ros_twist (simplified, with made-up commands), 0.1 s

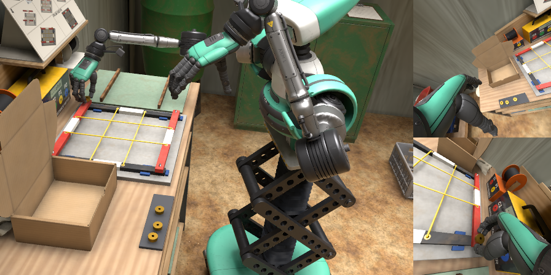R 699 -280 921, 1 -1 -100, 63 78 0, 26, tips 15 27 125, 24 67 126, 6 68 125, -10 40 66, -21 39 60. L 413 323 1268, 0 0 -100, -100 0 0, 96, tips 15 12 123, 21 -106 124, 4 -106 125, -13 -107 122, -28 -104 102. Base. Camera 589 1151 1701, -20 -81 -55, -98 18 9

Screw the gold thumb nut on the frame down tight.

right_twist: {linear: {x: -0.002, y: -0.003, z: 0.003}, angular: {x: 0.00, y: 0.00, z: -0.40}}
right_gripper: {position: 0.017}
right_thumb: {thumb_x: -0.006, thumb_y: 0.016, thumb_z: 0.000}
right_index: {index_x: 0.000, index_y: 0.000, index_z: 0.000}
right_middle: {middle_x: 0.000, middle_y: -0.024, middle_z: 0.000}
right_ring: {ring_x: 0.000, ring_y: 0.000, ring_z: 0.000}
right_little: {little_x: 0.000, little_y: 0.000, little_z: 0.000}
left_twist: {linear: {x: 0.000, y: 0.000, z: 0.000}, angular: {x: 0.00, y: 0.00, z: 0.00}}
left_gripper: {position: 0.096}
left_thumb: {thumb_x: 0.000, thumb_y: 0.000, thumb_z: 0.000}
left_index: {index_x: 0.000, index_y: 0.000, index_z: 0.000}
left_middle: {middle_x: 0.000, middle_y: 0.000, middle_z: 0.000}
left_ring: {ring_x: 0.000, ring_y: 0.000, ring_z: 0.000}
left_little: {little_x: 0.000, little_y: 0.000, little_z: 0.000}
cmd_vel: {linear: {x: 0.000, y: 0.000}, angular: {z: 0.00}}
